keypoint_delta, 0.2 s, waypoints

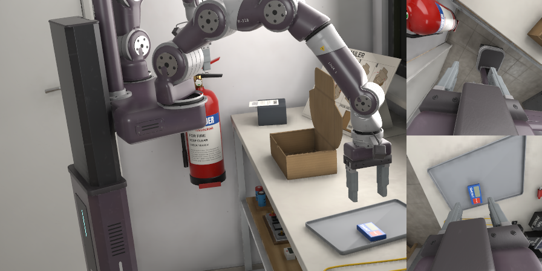R 324 571 1255, 0 100 1, 98 0 21, 62. L -44 389 2053, 1 100 0, 43 0 -90, 70. Base. Camera 676, -3 30 95, 100 10 0

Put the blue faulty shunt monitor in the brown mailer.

R503522491501499498501499498 L501500500 B500500500
